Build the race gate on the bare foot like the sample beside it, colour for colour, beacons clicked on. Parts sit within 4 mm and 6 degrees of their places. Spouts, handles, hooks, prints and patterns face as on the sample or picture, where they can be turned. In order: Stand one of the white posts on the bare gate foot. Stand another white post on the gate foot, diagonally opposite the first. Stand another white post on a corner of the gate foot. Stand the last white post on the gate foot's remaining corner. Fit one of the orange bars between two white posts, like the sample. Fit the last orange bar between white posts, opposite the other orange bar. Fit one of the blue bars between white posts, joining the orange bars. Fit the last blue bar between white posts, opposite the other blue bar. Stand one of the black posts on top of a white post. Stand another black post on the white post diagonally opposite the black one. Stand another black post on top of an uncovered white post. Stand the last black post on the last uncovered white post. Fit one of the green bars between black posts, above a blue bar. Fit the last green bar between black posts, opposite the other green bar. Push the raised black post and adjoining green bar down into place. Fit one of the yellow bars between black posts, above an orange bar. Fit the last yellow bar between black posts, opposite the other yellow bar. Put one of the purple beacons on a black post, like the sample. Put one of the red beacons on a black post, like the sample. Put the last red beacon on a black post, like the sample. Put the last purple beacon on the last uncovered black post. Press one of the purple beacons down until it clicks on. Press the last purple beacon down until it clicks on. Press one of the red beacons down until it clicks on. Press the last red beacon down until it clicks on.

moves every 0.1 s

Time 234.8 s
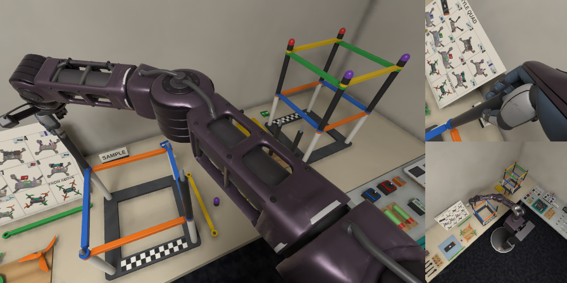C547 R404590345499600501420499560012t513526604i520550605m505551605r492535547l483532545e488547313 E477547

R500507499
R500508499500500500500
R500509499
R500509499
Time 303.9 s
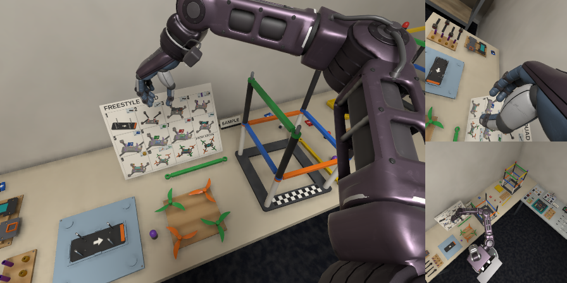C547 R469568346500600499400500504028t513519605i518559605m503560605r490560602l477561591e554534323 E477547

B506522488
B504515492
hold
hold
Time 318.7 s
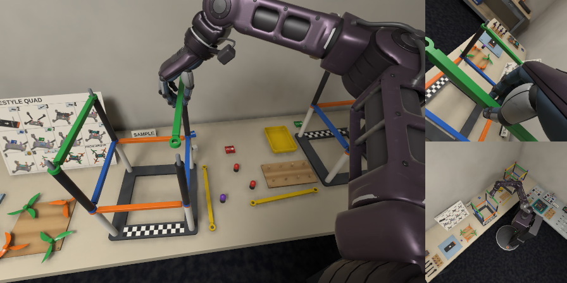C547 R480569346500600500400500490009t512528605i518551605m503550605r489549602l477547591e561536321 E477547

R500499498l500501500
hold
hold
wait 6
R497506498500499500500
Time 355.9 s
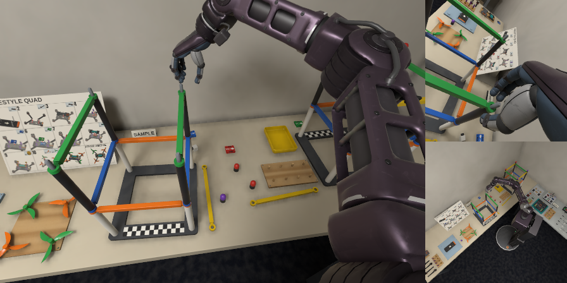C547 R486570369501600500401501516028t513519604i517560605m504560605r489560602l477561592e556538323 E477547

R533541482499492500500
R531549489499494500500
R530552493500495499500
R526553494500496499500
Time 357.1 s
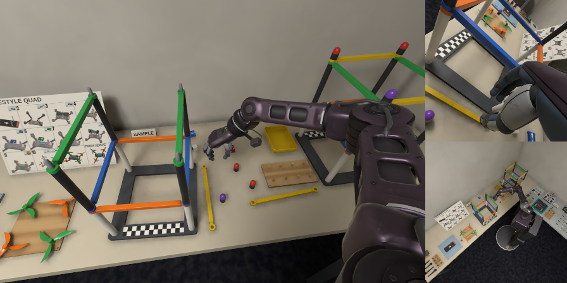C547 R503633355501600499400501495028t513519604i517560605m504560605r489560602l477561592e570565316 E477547

R485555480501496499500e483525502
R485554481501496500500
R486550483501496500500
R489541486500497500500
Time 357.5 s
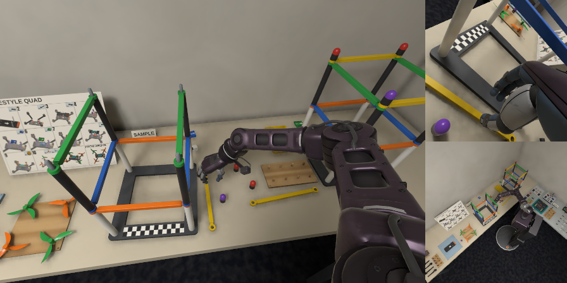C547 R498655348501600500401501490028t513519604i517560605m504560605r489560602l477561592e563577317 E477547

R492530490500498500500
R496516495
hold
hold
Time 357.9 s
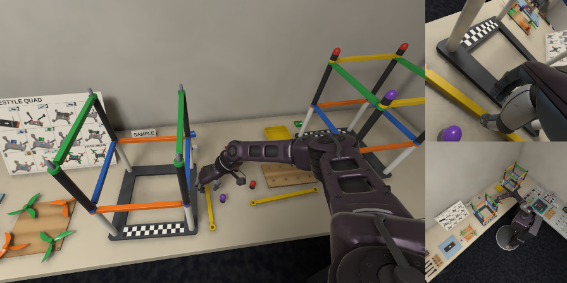C547 R496663346501600499401501488028t513519604i517560605m504560605r489560602l477561592e560582316 E477547

hold
hold
hold
R499499500
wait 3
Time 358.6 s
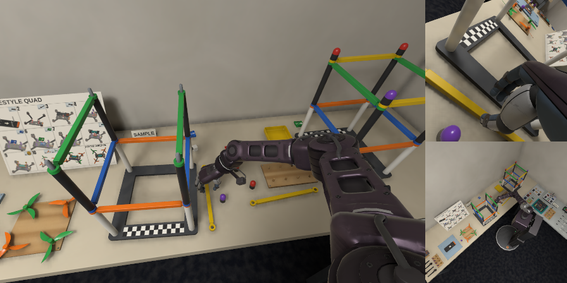C547 R495663346501600499401501488028t513519604i517560605m504560605r489560602l477561592e560582316 E477547

R498505500501499500500
R496512500
R496517500
R498517500
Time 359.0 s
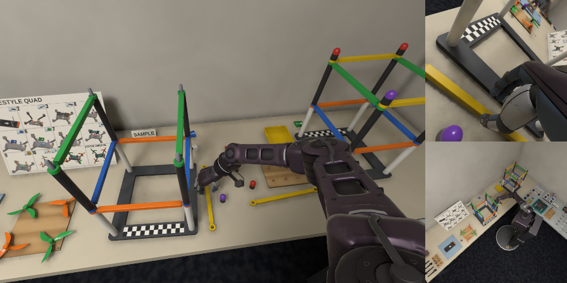C547 R494668346501600500401501487028t513519604i517560605m504560605r489560602l477561592e557585315 E477547

R499517500
R500516499
R499513499
R500511498
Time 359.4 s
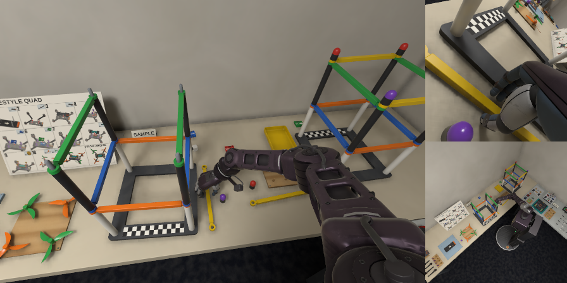C547 R494674346501600500401501487028t513519604i517560605m504560605r489560602l477561592e554590314 E477547

R499506499
hold
R500500499
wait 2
Rt500504500i500496500m500496500r500495500l500496500
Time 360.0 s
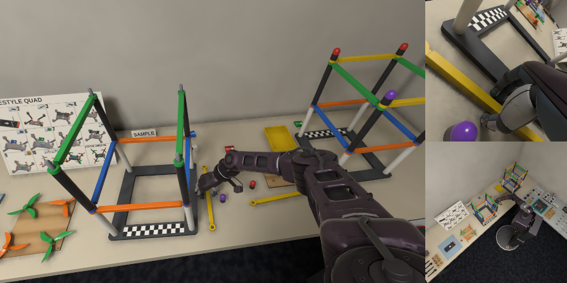C547 R494675346501600500401501487028t513519604i517560605m504560605r489560602l477561592e553591313 E477547

R500499500
Rt500504500m500496500r500495500l500496500
Rt500504500i500496500m500496500r500495500l500495500
Rm500496500r500495500l500494500
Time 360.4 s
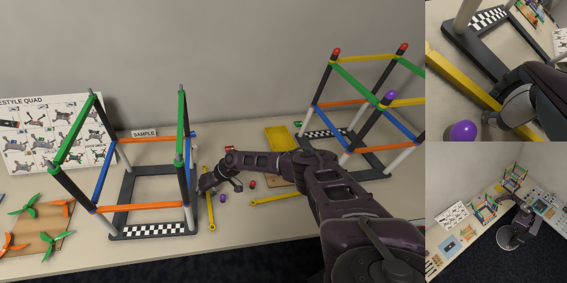C547 R495675346501600500401501487018t513524604i517555605m504554605r489553602l477555592e553591313 E477547

Rt500503500i500496500m500496500r500495500l500494500
Rt500504500i500496500m500496500r500495500l500494500
Ri500496500m500496500r500495500l500494500
Rt500499500i500496500m500496500r501500500l500494500
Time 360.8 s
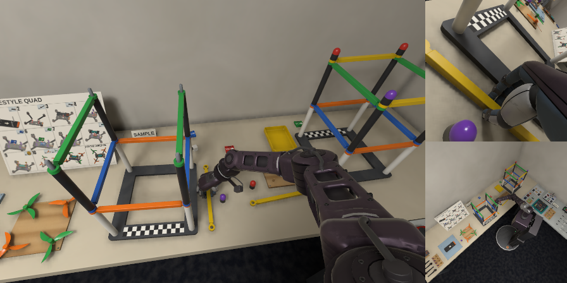C547 R495675347501600500401501487012t513526605i517551605m504550605r489549603l477548592e553591313 E477547

Ri500496500m500496500r500501500l500495499
Rt500504499i501500500m499500500r500499499l500500499
Rt501511497i500498499m500500499
Rt501517495i500496498m500499499
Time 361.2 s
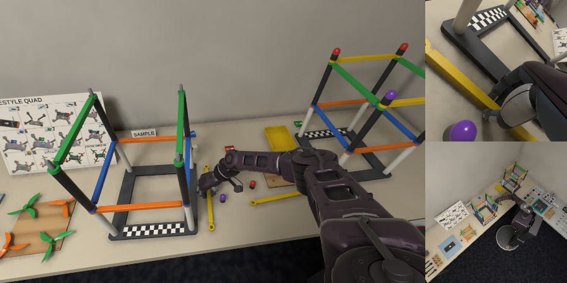C547 R495675347501600500401501487011t513526604i518550605m503549605r489549602l477546591e553591313 E477547

Rt501516495i499494497m500497498r501498499
R499495499500500501500t501514496i500492497m500496498e502495502
R499487499t500513496
R500477499
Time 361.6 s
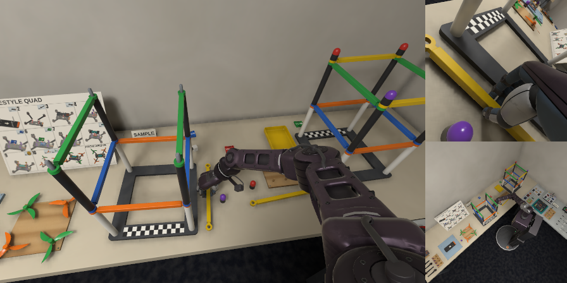C547 R495672346500600500401500487009t514528604i518551605m503550605r490548602l476547591e554590314 E477547

R500469499
R502460498
R504451497500501500500
R508444496500502500500e527462504
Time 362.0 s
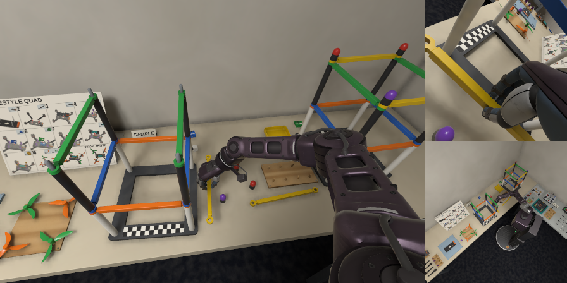C547 R496656346500600501401500488009t514528604i518550605m503550605r490548602l476547591e562580316 E477547

R512441495500503500500e530459500
R517441493500503500500
R522443491499504500500
R525444491499505499500
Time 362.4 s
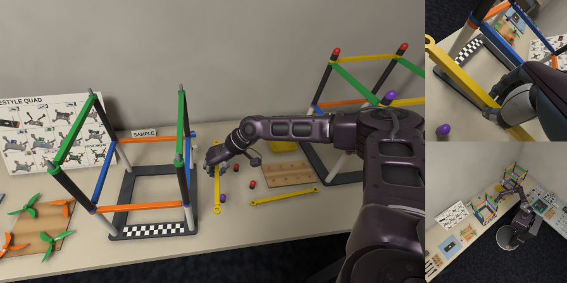C547 R503633344500600501400500493009t514528604i518550605m503550605r490548602l476547591e574565314 E477547

R527445491499506500500
R523445493500508500500
R517442495500510500500
R506440499500511499500e515479488
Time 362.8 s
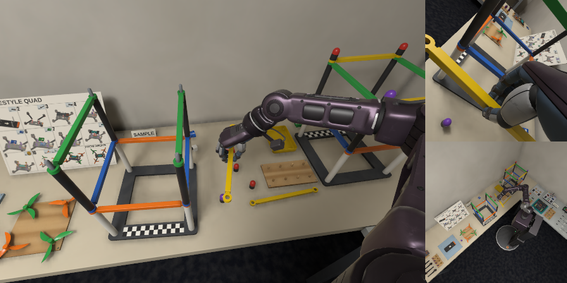C547 R511611341500600501400500505009t514528604i518550605m503550605r490548602l476547591e586556305 E477547

R496439504499512500500e505480494
R487441508499513500500e495480504
R480443511499514500500
R474446513500515499500
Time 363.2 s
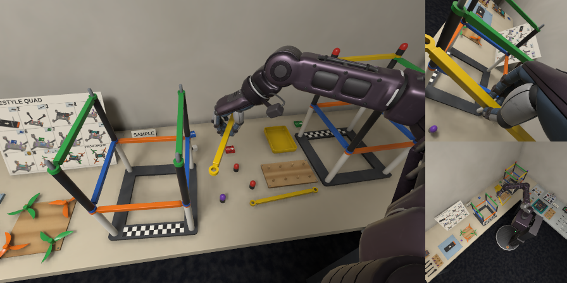C547 R506588345500600500403500523009t514528604i518550605m503550605r490548602l476547591e586548306 E477547

R469448514500516500500
R465454516500517500500
R462459517500519500500
R460467518501521500500
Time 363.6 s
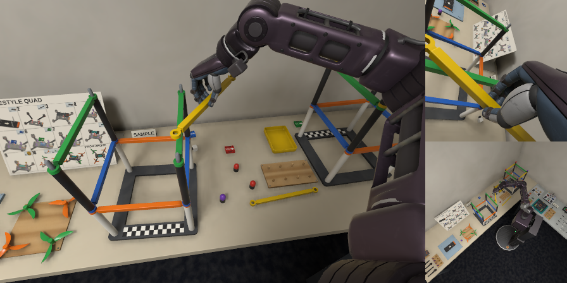C547 R493570352501600500411501546009t514528604i518550605m503550605r490548602l476547591e575539314 E477547

R461475518501521500500e463475515
R462483518501521500500e462478513
R463489517501521500500
R463495516501522500500
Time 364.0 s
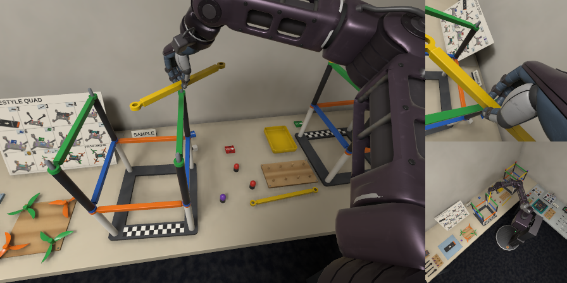C547 R479564359501600500428501569009t514528604i518550605m503550605r490548602l476547591e559531320 E477547

R463499517500522500500t499512496r500499500
R463502517500521500500
R463505516501521500500
R464508516501521500500
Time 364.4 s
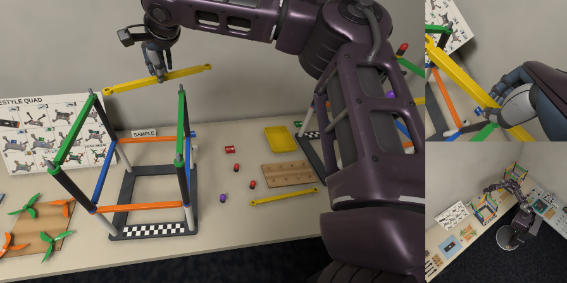C547 R464565367501600500451501587009t513528604i518550605m503550605r490549602l476547591e542528323 E477547

R465508515501521500500e450492499
R465508516501521500500e447492495
R465507516501521500500e443498492
R467507515501520500500
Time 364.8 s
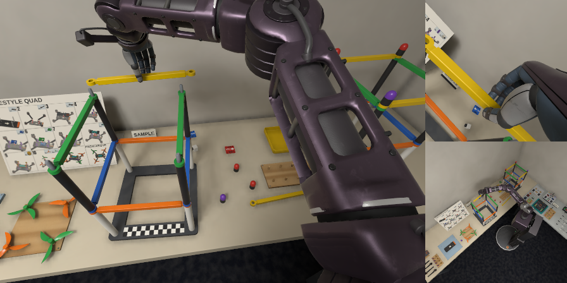C547 R451568374501600499477501597009t513528604i518550605m503550605r490549602l476547591e520526322 E477547

R473506512501516500500
R482504507500511500500t499512496m501496498r500497499
R492502502500505500500
hold
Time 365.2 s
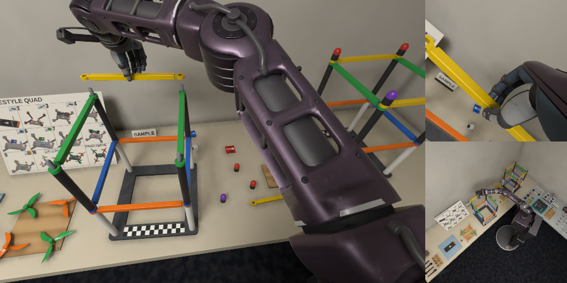C547 R445569377501600499490501600009t513528604i518550605m504549605r490548602l476547591e506529319 E477547

hold
hold
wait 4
R499500498
hold
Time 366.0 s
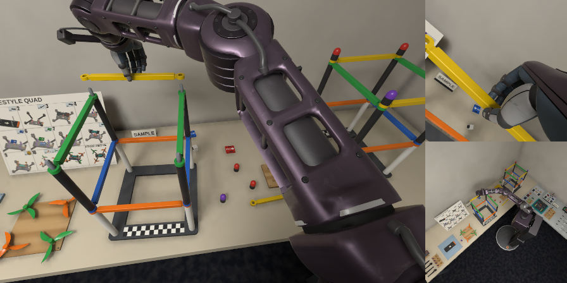C547 R445569377501600499490501600009t513528604i518550605m504549605r490548602l476547591e506529319 E477547

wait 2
Ri499492497m500497499l500501500
Ri499493498
hold
Rm500496499
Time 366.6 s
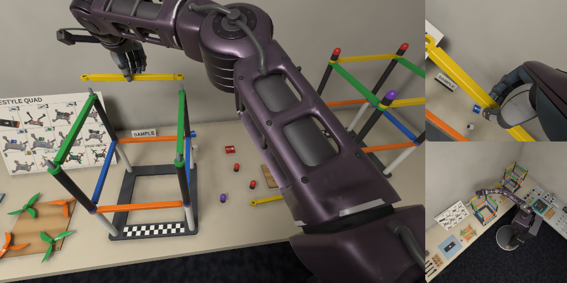C547 R445570376501600499490501600009t513528604i518550605m504550605r490548602l476548591e506529319 E477547

hold
hold
hold
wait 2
R500505499500498500500
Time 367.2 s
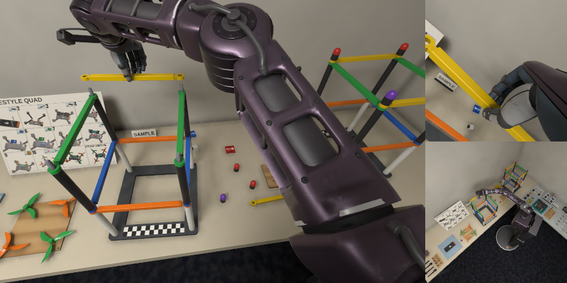C547 R445570377501600499490501600009t513528604i518550605m504549605r490548602l476548591e506529319 E477547

R499511500500496501500
R499514501500495501500
R499512500500495501500
R499506499
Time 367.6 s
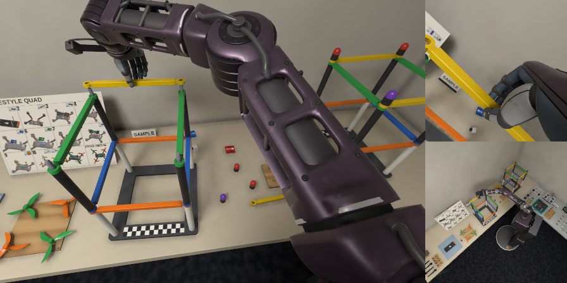C547 R445575377500600499484501599009t513528604i518550605m504549605r490548602l476548591e508531320 E477547

R499502498
hold
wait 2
R499499499
R498497499500499501500
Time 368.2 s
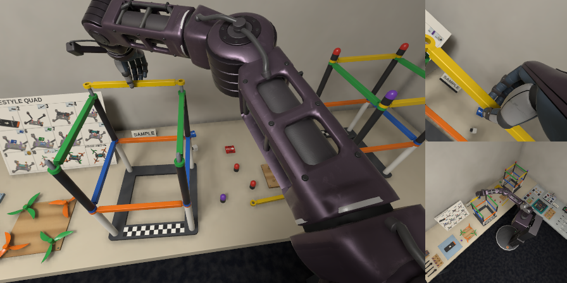C547 R444575377500600499483501599009t513528604i518550605m504549605r490548602l476548591e508532321 E477547

R498496499500499502500
R499495498500499503500
R500496498500500503500
R500499498
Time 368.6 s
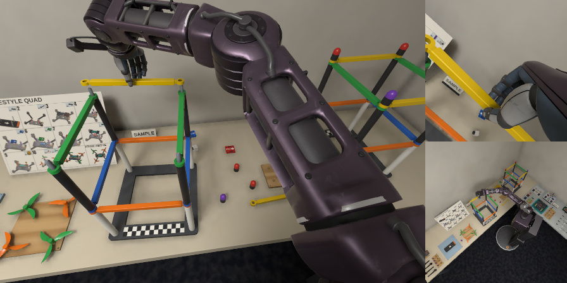C547 R444574377496600499483500598009t513528604i518550605m504549605r490548602l476548591e510531321 E477547

R499501499
R499503499
R499503499
R500502498
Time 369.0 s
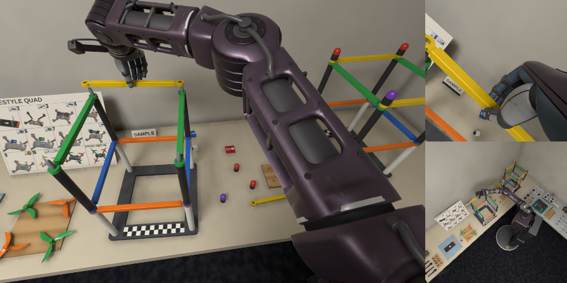C547 R444575377496600499483500598009t513528604i518550605m504549605r490548602l476548591e510532321 E477547

R500502498
R500503498
hold
R500501499
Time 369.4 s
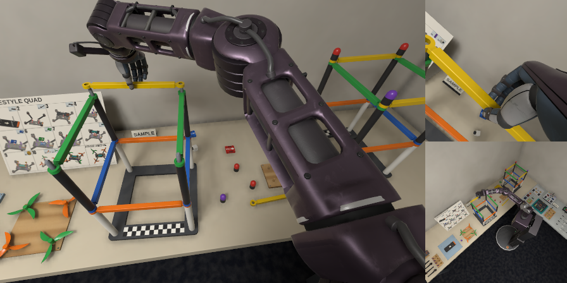C547 R444576377496600499483500598009t513528604i518550605m504549605r490548602l476548591e510533322 E477547

R501500499
hold
R501500498
R501500498501500499500
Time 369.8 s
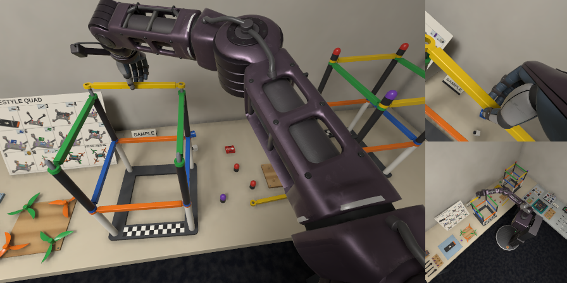C547 R445576377496600499483500598009t513528604i518550605m504549605r490548602l476548591e511533322 E477547

hold
R499500499500500499500
R499501498500500499500
R499501498500500498500
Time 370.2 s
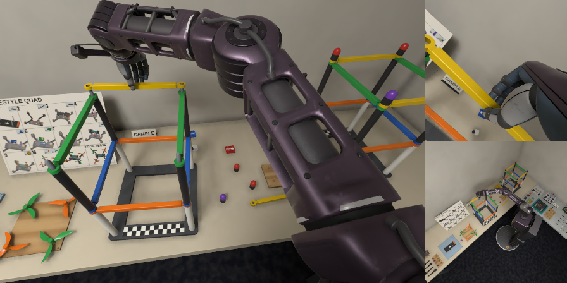C547 R445577377498600500483500598009t513528604i518550605m504549605r490548602l476548591e510533322 E477547

R499501498
R499501498500500498500
R499503498
R499504498
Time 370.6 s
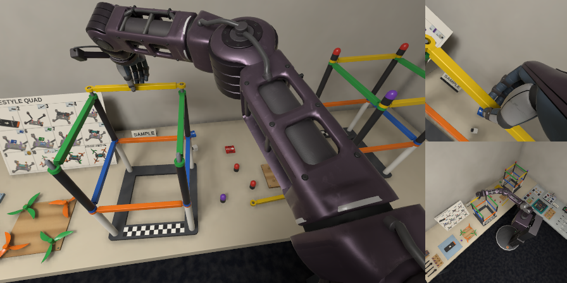C547 R445578377500600499483501598009t513528604i518550605m504549605r490548602l476548591e509533321 E477547

R499505499500500499500
R499506499
R499506499
R500505498
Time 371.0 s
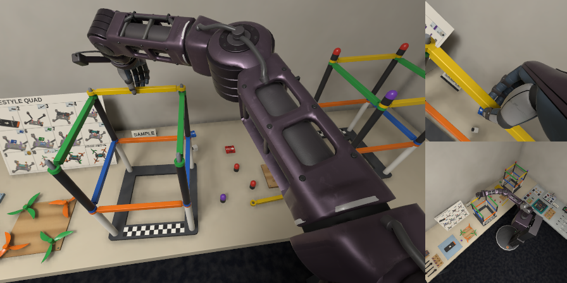C547 R445580377501600499483501598009t513528604i518550605m504549605r490548602l476548591e509535322 E477547

R500504498
R500504498
R500504499e500500500
Re499499500
